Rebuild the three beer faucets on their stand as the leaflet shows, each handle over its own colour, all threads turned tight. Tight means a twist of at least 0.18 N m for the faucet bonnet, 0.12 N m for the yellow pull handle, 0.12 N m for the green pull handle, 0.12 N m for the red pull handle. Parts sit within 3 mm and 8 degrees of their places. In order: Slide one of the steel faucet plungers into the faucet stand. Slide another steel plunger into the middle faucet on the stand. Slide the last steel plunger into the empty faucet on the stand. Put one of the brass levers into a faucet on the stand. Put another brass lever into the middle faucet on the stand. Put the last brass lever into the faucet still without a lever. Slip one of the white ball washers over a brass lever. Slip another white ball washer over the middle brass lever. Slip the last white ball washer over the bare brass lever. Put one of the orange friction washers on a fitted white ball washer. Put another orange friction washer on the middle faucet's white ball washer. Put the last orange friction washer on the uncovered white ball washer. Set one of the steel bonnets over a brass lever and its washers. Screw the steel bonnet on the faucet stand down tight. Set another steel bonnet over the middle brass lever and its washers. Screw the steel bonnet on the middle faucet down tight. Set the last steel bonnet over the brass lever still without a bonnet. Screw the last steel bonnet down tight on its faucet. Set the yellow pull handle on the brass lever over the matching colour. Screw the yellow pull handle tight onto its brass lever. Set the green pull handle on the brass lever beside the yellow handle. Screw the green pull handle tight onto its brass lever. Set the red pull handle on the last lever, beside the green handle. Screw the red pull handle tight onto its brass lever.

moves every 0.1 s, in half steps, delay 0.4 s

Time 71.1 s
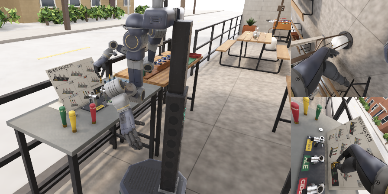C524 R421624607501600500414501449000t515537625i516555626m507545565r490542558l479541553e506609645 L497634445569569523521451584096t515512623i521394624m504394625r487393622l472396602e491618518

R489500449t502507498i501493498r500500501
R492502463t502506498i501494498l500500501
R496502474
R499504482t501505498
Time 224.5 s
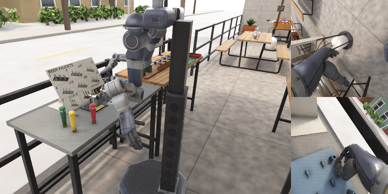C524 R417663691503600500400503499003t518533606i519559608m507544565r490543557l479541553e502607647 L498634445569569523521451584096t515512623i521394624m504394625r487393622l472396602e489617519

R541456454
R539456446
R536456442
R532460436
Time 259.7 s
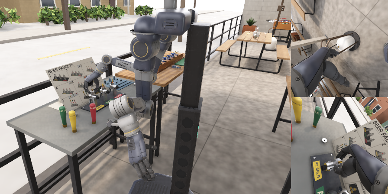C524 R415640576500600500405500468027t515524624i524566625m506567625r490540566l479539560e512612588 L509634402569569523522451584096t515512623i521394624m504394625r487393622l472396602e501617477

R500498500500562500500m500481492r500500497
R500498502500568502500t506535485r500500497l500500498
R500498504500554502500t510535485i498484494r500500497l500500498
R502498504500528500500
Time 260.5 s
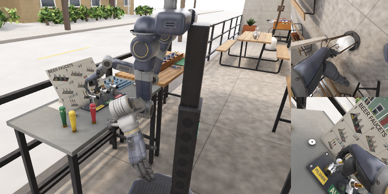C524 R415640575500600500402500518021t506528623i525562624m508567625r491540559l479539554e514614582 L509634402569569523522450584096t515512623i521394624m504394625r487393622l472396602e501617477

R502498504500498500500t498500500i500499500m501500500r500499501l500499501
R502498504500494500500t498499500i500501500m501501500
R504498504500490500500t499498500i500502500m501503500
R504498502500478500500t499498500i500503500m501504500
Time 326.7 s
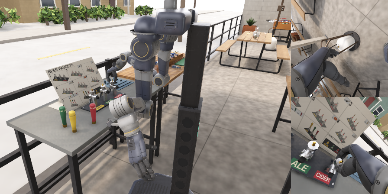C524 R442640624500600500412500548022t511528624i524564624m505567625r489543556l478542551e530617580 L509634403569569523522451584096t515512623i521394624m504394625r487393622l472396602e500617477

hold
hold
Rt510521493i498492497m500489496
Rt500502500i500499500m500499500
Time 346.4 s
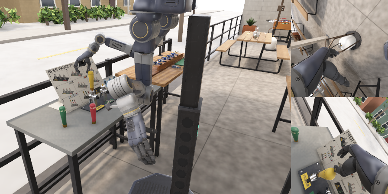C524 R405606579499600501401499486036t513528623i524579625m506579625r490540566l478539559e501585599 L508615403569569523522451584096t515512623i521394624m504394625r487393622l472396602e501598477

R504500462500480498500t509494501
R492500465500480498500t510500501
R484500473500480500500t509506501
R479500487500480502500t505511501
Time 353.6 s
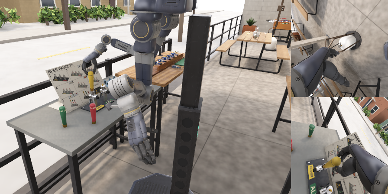C524 R414608578499600500405499469022t514528624i524568626m506561624r490543556l478542551e508588599 L509615403569569523522451584096t515512623i521394624m504394625r487393622l472396602e501598477

Rt501501500i500499500m501500500
Rt500499500i500501500m500501500
Rt500498500i500503500m499503500
Rt501497500i500504500m499504500
Rt501495500i500505500m500508501r500499502l500499501
Rt502495500i500502500m501508501l500498504
R502500502t501497500m501506501r500498506l501497504
Rm501504501r500499504l501499505
hold
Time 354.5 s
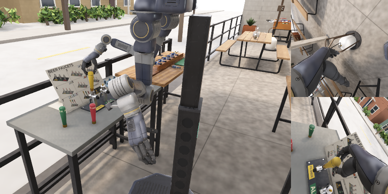C524 R414608578499600500405499469031t513523624i524573626m505566624r490542557l478542551e508588599 L509615402569569523522451584096t515512623i521394624m504394625r487393622l472396602e501598477

Rr500500502l500500503
Rr500500502
Rt501501501r500500502l500500502
Rr500500502
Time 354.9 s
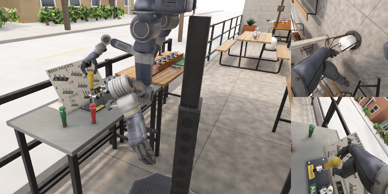C524 R414608578499600500405499469038t514520624i524573626m506572625r490541562l479539557e508588599 L509615403569569523522451584096t515512623i521394624m504394625r487393622l472396602e501598477

Rr500500502
R504490496t500493500i500507500m500508500
R507472490
R505458486500500498500
R499452482t500497500
R490462465500498500500
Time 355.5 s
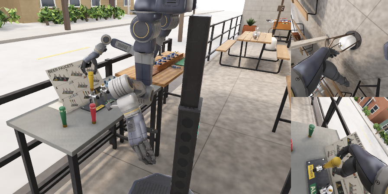C524 R414607578499600500405499469040t515520625i524575626m506575625r490541565l478539559e508588600 L509615403569569523522451584096t515512623i521394624m504394625r487393622l472396602e501598477

R478490436
R469514416
R466528408500498500500
R468536406
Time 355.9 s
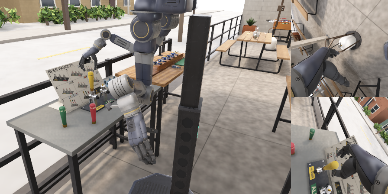C524 R413598573500600500405500469052t515513625i524580626m506581625r490541565l478539559e502585601 L509615403569569523522451584096t515512623i521394624m504394625r487393622l472396602e501598477

R468540408500498502500
R468542410500498502500e464486468
R469546412500498502500
R467548414
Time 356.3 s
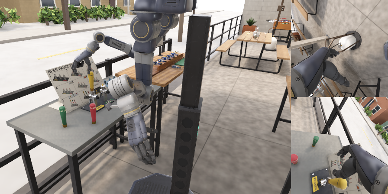C524 R406604553501600500405501468052t515513625i524580626m506581625r490541565l478539559e494583594 L509615402569569523522451584096t515512623i521394624m504394625r487393622l472396602e501598477

R469550414498498502500
R471548420
R474544430500498502500
R479538445
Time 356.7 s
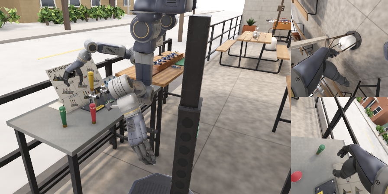C524 R398614533500600501406501466052t515513625i524580626m506581625r490541565l478539559e485579585 L509615402569569523522451584096t515512623i521394624m504394625r487393622l472396602e501598477

R487530459
R492522473498500502500
R495516482
R497510488
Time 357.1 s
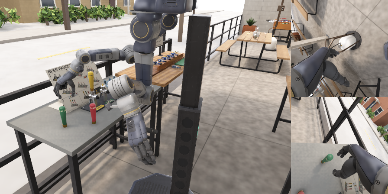C524 R392624517500600501406501465052t515513625i524580626m506581625r490541565l478539559e479574574 L509615402569569523522451584096t515512623i521394624m504394625r487393622l472396602e501598477

hold
R502500500
hold
hold
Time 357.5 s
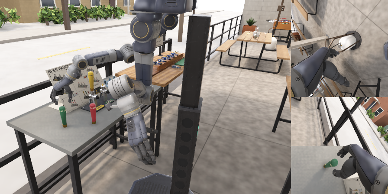C524 R390628512500600500406500465052t515513625i524580626m506581625r490541565l478539559e477573569 L509615402569569523522451584096t515512623i521394624m504394625r487393622l472396602e501598477

hold
R498508504500498500500
R492520505
R492526503
R494530504
R498528502
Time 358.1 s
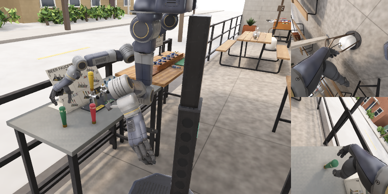C524 R390629512500600500406500465052t515513625i524580626m506581625r490541565l478539559e477572568 L509615402569569523522450584096t515512623i521394624m504394625r487393622l472396602e501598477

R502522502
R504516502
R504512500
R504506500
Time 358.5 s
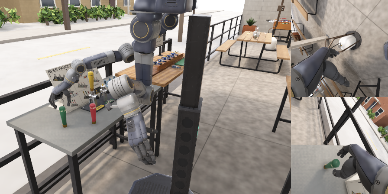C524 R387635512500600500407500464052t515513625i524580626m506581625r490541565l478539559e476571565 L509615402569569523522450584096t515512623i521394624m504394625r487393622l472396602e501598477

hold
R502498502
hold
Rt500505500i500495500m500496500
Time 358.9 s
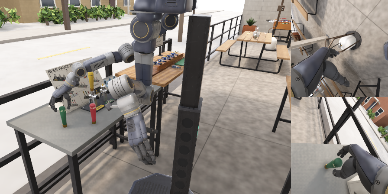C524 R388639512500600500407500464052t515513625i524580626m506581625r490541565l478539559e476571564 L509615402569569523522451584096t515512623i521394624m504394625r487393622l472396602e501598477

Rt500513500i500488500m500488500
Ri500487500m500488500
Rt500512500i500488500m500488500
Rt500504500m500495500
Rt500501499i499497499m500500499
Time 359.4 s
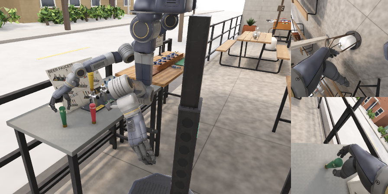C524 R387639512500600500407500464042t515518625i524575626m506576625r490541565l478539559e476571564 L509615402569569523522450584096t515512623i521394624m504394625r487393622l472396602e501598477

Rt501513496i498494498m500496498r500500499l501500499
Rt503524492i498489496m499491496r500500497l501500497
Rt503530489i498485495m499487495
Rt503528490r500500497l501500497
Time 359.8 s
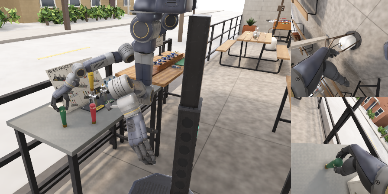C524 R387639512500600500407500464028t515523625i524566626m506567626r490541565l478539559e476571564 L509615402569569523522450584096t515512623i521394624m504394625r487393622l472396602e501598477

Ri498484495m500487495r500500497
Rl500500498
Rr500500497l500500498
hold
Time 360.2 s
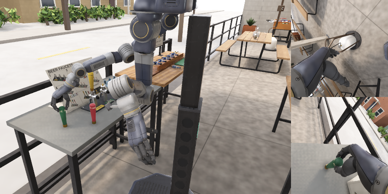C524 R387639512500600500407500464025t515527624i524567626m506567625r490541562l479539556e476571564 L509615402569569523522450584096t515512623i521394624m504394625r487393622l472396602e501598477

Ri497484495r500501497l500501498
hold
R504496502
Rr499501499l500501499
hold
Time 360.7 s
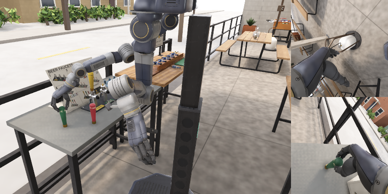C524 R387639512500600500407500464025t515527624i525567626m506567625r490541558l479540553e476571564 L509615402569569523522450584096t515512623i521394624m504394625r487393622l472396602e501598477

hold
R502490502t504527491r500501499l500501499
R504480502
R506472504500498500500
R510468507500496500500
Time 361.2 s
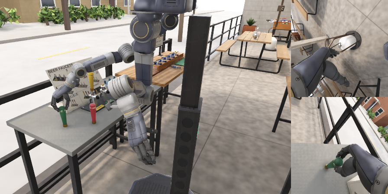C524 R388639512500600500407500464025t515527624i525567626m506567625r490542557l478541552e476571564 L509615402569569523522450584096t515512623i521394624m504394625r487393622l472396602e501598477

R519462519500492500500e508510537
R530460534500488500500e517518553
R541458549500484500500
R548458559500482500500
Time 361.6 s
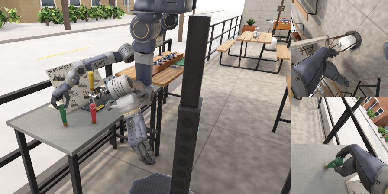C524 R388635513500600500407500463025t515527624i525567626m506567625r490543556l478542551e477572567 L509615402569569523522450584096t515512623i521394624m504394625r487393622l472396602e501598477

R556458570500480498500
R562460574500480498500
R561462578500480498500
R559466580500478498500
